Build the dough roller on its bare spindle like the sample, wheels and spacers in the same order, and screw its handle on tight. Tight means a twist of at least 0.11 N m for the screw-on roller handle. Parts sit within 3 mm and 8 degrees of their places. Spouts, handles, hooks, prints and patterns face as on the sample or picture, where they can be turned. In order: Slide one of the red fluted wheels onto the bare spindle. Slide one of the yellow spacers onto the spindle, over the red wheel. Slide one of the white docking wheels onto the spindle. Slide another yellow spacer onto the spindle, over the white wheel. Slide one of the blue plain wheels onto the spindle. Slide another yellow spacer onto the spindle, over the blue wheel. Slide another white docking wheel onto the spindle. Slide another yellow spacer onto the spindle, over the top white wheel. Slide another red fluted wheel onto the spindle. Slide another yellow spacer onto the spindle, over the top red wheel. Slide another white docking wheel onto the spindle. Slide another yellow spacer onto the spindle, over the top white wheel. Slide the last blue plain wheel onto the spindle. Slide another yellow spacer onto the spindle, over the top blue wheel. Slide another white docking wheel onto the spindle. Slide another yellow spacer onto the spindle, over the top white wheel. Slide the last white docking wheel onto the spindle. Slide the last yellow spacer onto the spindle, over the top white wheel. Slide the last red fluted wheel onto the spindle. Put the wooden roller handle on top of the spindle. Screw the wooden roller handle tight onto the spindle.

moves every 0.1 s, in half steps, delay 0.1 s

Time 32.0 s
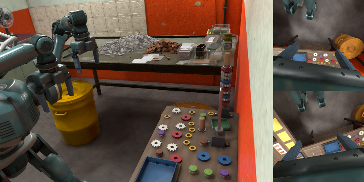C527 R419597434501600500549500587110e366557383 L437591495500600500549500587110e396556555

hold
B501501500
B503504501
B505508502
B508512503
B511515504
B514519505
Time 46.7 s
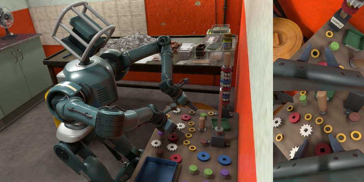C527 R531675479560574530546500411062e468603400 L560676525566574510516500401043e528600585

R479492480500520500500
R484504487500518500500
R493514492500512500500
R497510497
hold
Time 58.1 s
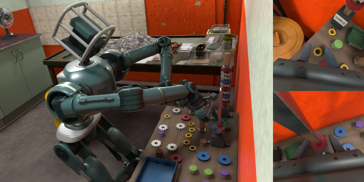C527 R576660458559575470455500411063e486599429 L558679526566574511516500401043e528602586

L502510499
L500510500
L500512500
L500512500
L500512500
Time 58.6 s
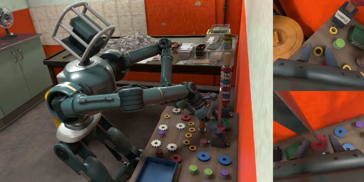C527 R576660458559575470455500411063e486599429 L558682526566574511516500401043e529604586

L500510500
L500510500
L500512500
L500500500
hold
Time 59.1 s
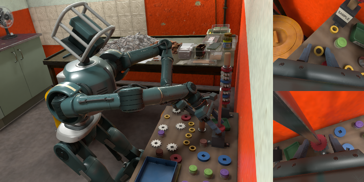C527 R575659458560575470455500411063e486599429 L559684526567574511516500401043e529605585

hold
hold
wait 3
L500498500500500500481
hold
hold
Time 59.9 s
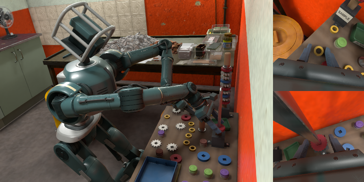C527 R576660458559575470455500411063e486599429 L559684526566574510516500401037e529605585

hold
hold
hold
R478496510 L500482500
R456492519 L499460496
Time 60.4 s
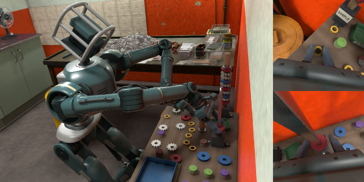C527 R574660459559575470455500411063e485598429 L559682526566574510516500401027e529604586

R431490516500496500500 L501436485
R413492503500490500500 L504420471e496456489
R405494481501484502500 L504410455e497448475
R406496461501480502500 L506406444e498450462
R409500447501476502500 L508408437500506500500e496454463
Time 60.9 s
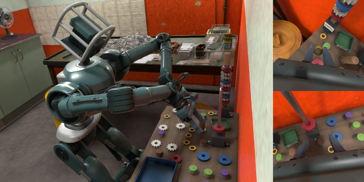C527 R551657457563574477465500406063e474591412 L560660517566574510516500401027e527593581

R412502439501474502500 L507410435500514500500e493458466
R412502439501474502500 L507410433500522500500e491460476
R415502440503476501500 L508410433500528500500e488464481
R419504445502478499500 L508408433500532500500e488466485
R428508451500482500500 L508408433499534498500e488468485
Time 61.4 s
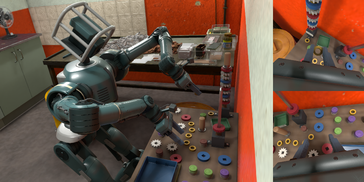C527 R526658439567574493490500401063e447591389 L562632496566575494491500400027e525582575

R448516464501488502500 L509408434499536498500
R470522477501494502500 L508410433500536500500
R488516490e483520489 L509412428500534500500
R497506497 L507418424500532500500
L510436419499528498500
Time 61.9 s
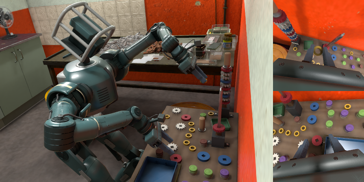C527 R520661434566575496494500400063e436596383 L565611479562575475463500407027e523576567

L511458417499522498500
R500500500 L510482430500514500500
L507496450500508500500
L503502475
hold
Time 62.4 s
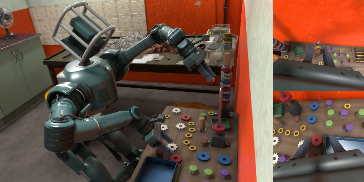C527 R520661434566575496494500400063e436596383 L567605463558575468452500412027e522576553

hold
hold
L500500500
L509502495
L525504486
L536508482
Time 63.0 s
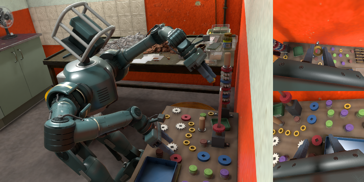C527 R520661434566575496494500400063e436596383 L568606462558575468452500412027e522577552

L540508481
L530508484
L514508491
L503512497
L500520500
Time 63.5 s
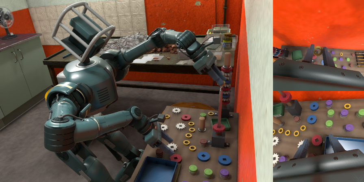C527 R520661434566575496494500400063e436596383 L576608458558575468452500412027e523580547

L501530502
L500534500
L500546500
L500566500e510518509
L503584501
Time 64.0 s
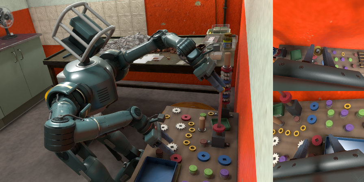C527 R520661434566575496494500400063e436596383 L576621458559574468452500412027e525584549

L502600499
L502608499
L500608500
L500598500
L500576500
